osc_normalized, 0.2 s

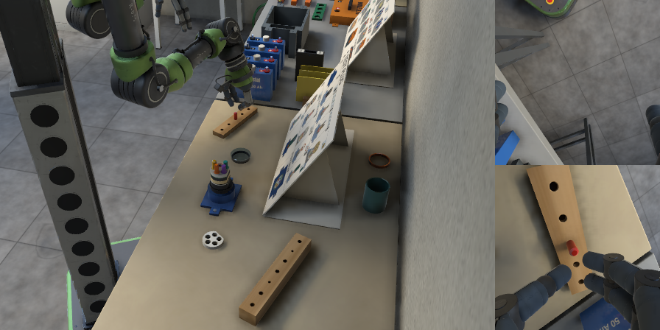R 396 50 923, 2 28 -96, -50 84 23, 11, tips 0 -15 145, 12 13 146, -12 13 147. L 273 421 1042, 0 0 -100, -51 86 0, 126, tips 0 75 145, 12 -74 147, -12 -74 147. Base. Camera 55 -1268 1802, 21 74 -64, 96 -27 0

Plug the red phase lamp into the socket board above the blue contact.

[0.000, 0.000, 0.000, 0.000, 0.000, 0.000, 0.84, 0.000, 0.000, 0.000, 0.000, 0.000, 0.000, 0.000, 0.000, 0.000, -0.002, 0.000, 0.001, 0.000, 0.000, 0.000, -1.00, 0.000, 0.000, 0.000, 0.000, 0.000, 0.000, 0.000, 0.000, 0.000, 0.000, 0.000, 0.000]
